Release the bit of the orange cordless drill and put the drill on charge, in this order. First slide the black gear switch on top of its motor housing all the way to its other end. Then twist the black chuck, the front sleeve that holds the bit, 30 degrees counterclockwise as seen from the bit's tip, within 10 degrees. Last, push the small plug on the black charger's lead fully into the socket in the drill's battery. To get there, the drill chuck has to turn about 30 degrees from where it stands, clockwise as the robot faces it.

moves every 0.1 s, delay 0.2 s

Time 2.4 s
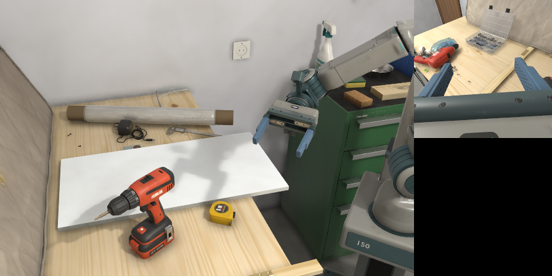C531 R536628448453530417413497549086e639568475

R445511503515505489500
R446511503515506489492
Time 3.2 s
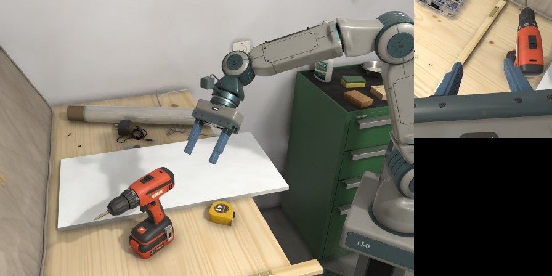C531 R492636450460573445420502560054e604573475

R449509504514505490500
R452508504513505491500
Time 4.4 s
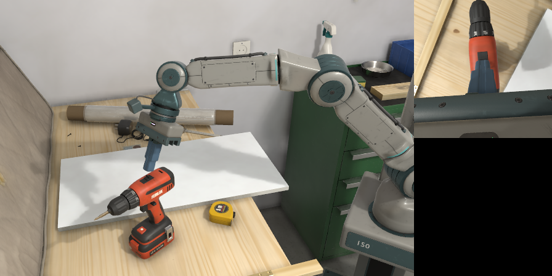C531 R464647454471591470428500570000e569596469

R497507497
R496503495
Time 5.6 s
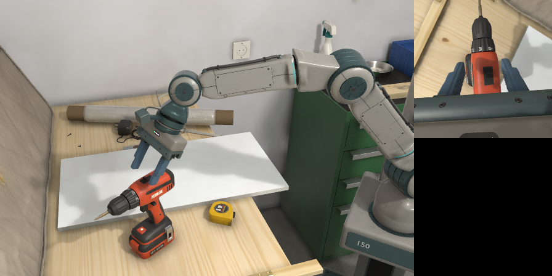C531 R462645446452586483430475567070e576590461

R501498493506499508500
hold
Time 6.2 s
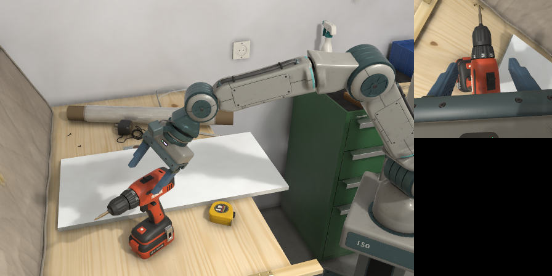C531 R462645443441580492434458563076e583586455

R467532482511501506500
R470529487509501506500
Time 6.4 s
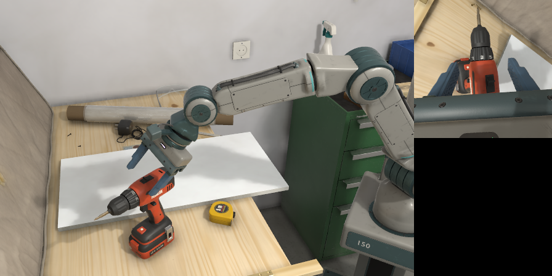C531 R459647441439579495436454562070e582587454

R475525493505500504500
R479522497502500502500
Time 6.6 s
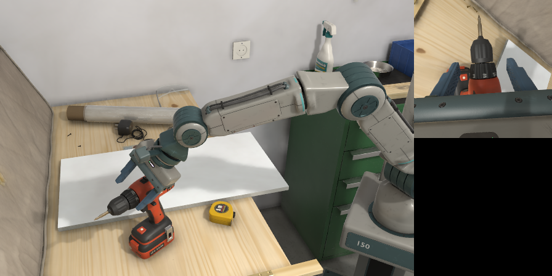C531 R452654438436576502438447558070e577593448

R487514500
hold
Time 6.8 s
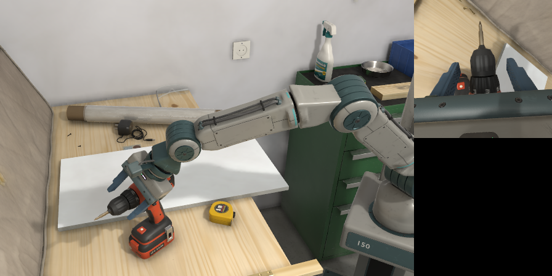C531 R448659436434575504440444557070e573598444

hold
R500499501500500500460
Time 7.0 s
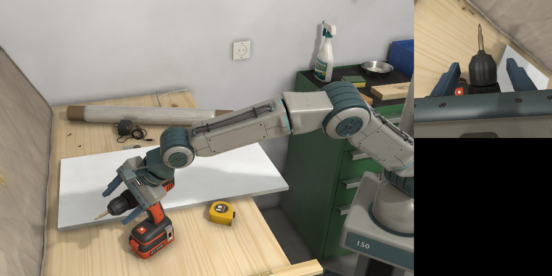C531 R445662436434575504440444557070e570602443

R500500500500500500460
R500500500500500500460
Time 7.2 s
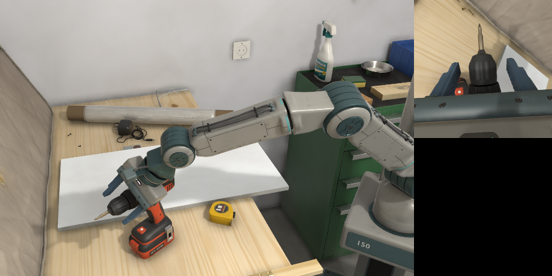C531 R445661436433574504440443557065e570602443

R500500500500500500490
R500500500499500499490
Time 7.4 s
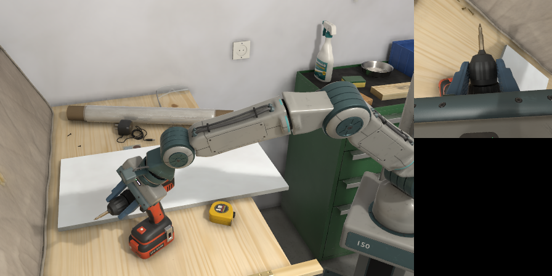C531 R445661436433575504440443557039e570602443

R500500500495500495490
R501500499491500490500
R501500499488500487500
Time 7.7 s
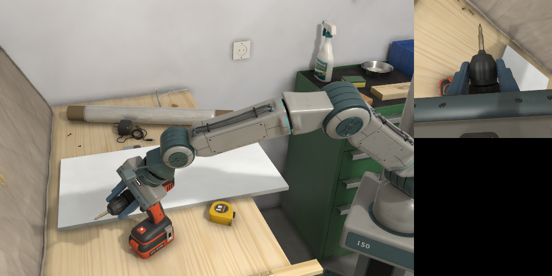C531 R445661436434575504440444557039e570602444

R501500499487500487500
R501500499487500487500
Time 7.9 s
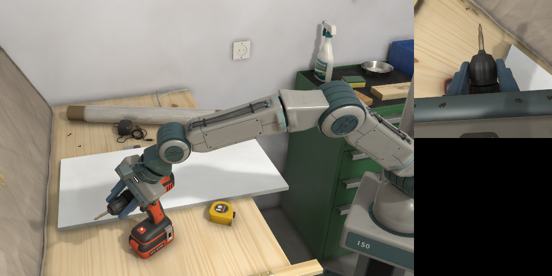C531 R445661436439579499436452560039e567603447

R501500499487500487500
R500500498487500487500
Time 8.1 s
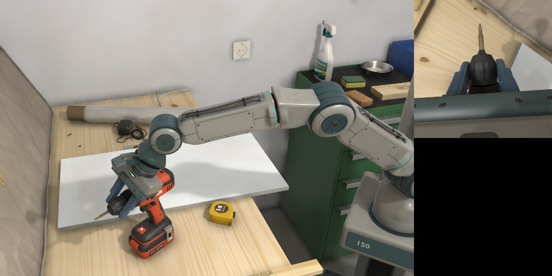C531 R446662436449585490432467565039e562607453

R500500498488500488500
R500499499492500492500
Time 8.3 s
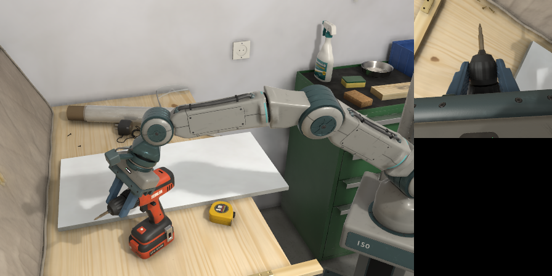C531 R446662436455588484429476567039e559610455

hold
hold
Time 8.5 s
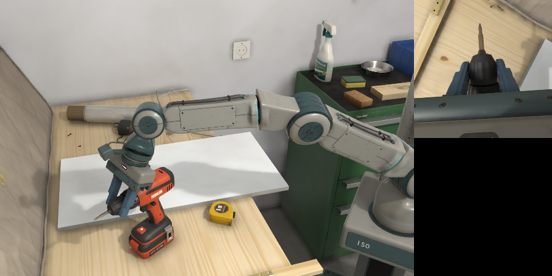C531 R446662436463590477428488568039e554616459

hold
R500499499500500501523
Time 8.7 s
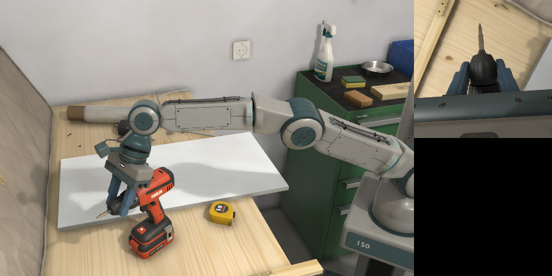C531 R446662436466590474428493569039e553619460

hold
hold
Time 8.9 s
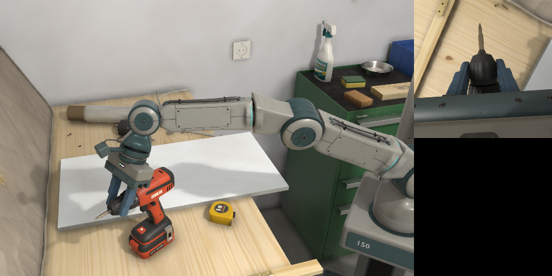C531 R446662436466590474428493569039e553619460

hold
R501498502
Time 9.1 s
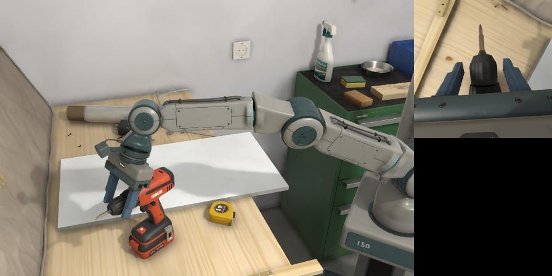C531 R446661436466590474428492568062e553619460

R508480506
R515460512
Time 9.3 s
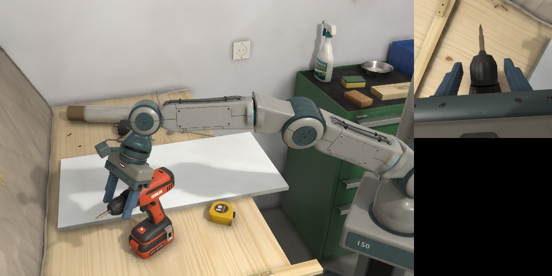C531 R446662436465590474428492569062e553619460

R518449518
R517453523501502501497
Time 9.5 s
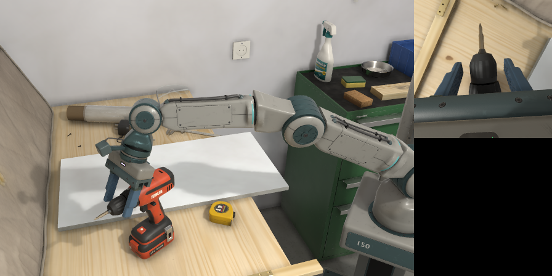C531 R447659436466590474428492569062e554617460

R510467536503506504500
R505480549505509507497
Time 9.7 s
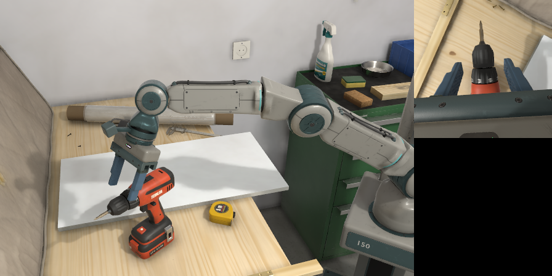C531 R451648440465590474428492569062e558611462

R501492557506512508500
R497497559506513508496
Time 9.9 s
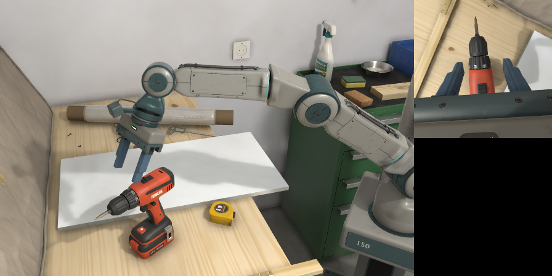C531 R453641446462590477430489571059e562604464

R497501558506513509500e515483513
R497504559505512509500e513486514
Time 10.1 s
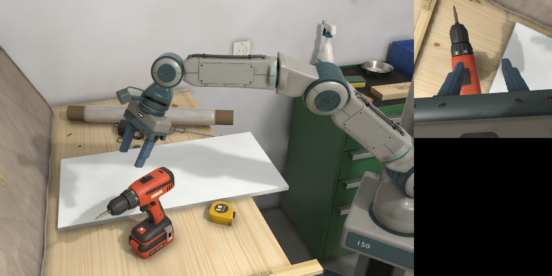C531 R454639458455588484437482576056e567598466

R498508559503512508500
R497511557501511507496
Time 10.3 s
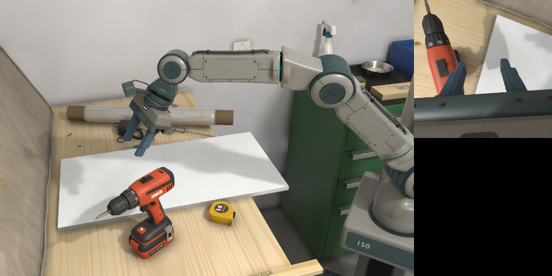C531 R453639470449586492446476580052e570595468

R497516555499510506500
R498519554498510506500
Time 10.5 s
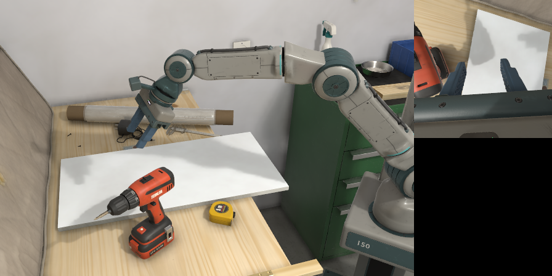C531 R452640482443582498454471584052e572593471

R499523552496509505500
R499525550495508505497
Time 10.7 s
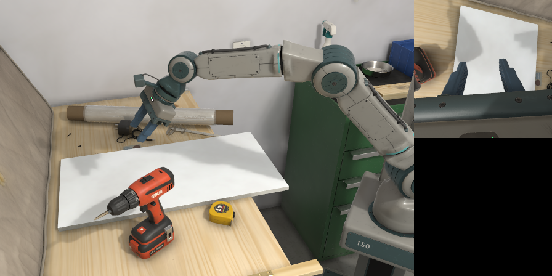C531 R452643494440580502462469587048e572593474

R498526550495508505500
R498526549495508505500
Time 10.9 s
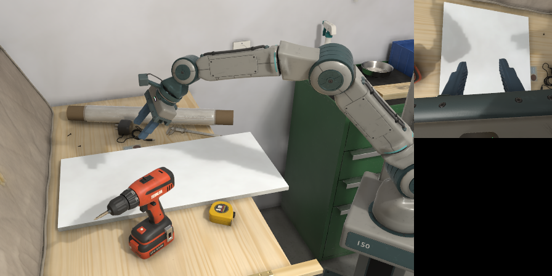C531 R451648504437578504469470590048e572593478

R499527549494508505500
R499527550494508505497
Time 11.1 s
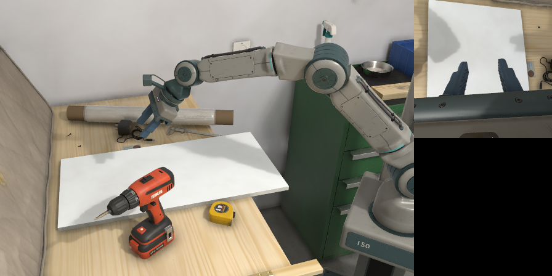C531 R451653515435576504475473593045e570595484

R499527550494508505500
R499526548494508505500
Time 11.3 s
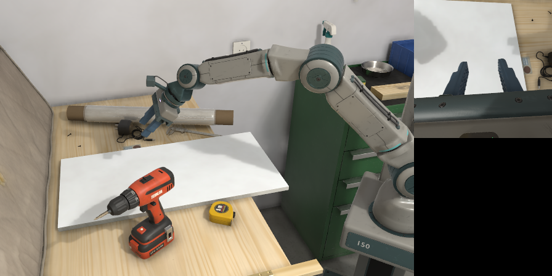C531 R450659525432574505481476595045e569597490

R499527549494508505500
R498526549494507505497
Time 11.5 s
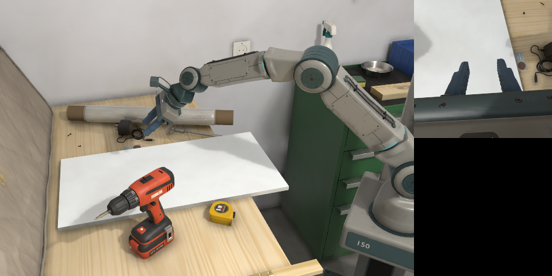C531 R450664535430571506487480597042e568601496

R499527549494507505500
R499526550494508505500
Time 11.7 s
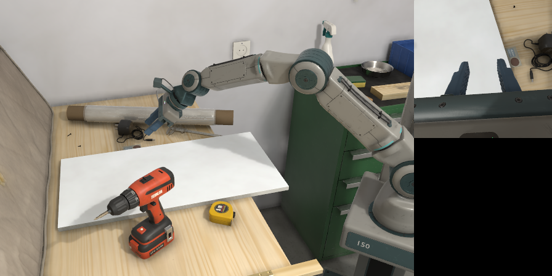C531 R450670545428569507493484598042e566605503

R499526550494508505500
R498526549494508505497
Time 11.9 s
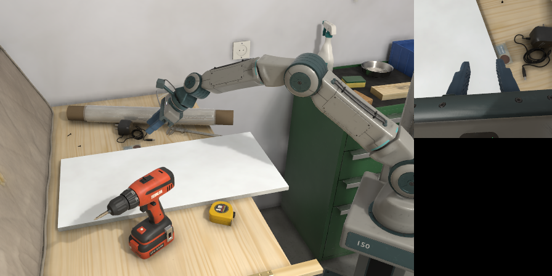C531 R449675556426567507499488599039e565611510

R499527549494508505500
R499525546495507504500
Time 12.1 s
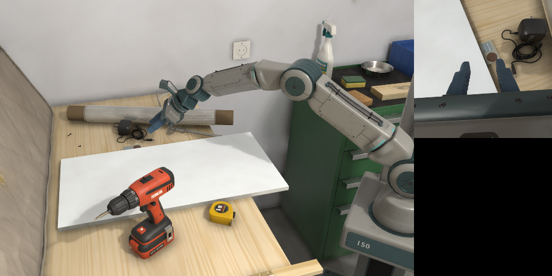C531 R449682569424565509506493600036e564622519

R499516530497504503500
R499506511
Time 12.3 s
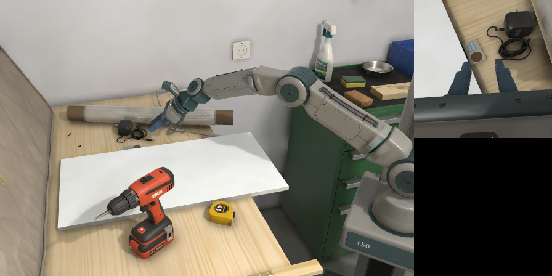C531 R448688579423563510512498599036e563631525

R500499500
hold
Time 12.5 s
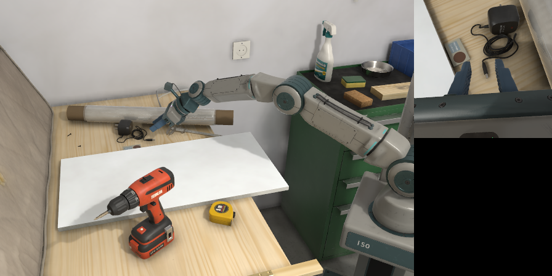C531 R448691584422562511514500599036e562634527

R499503500500500500482
R490518500500499501500
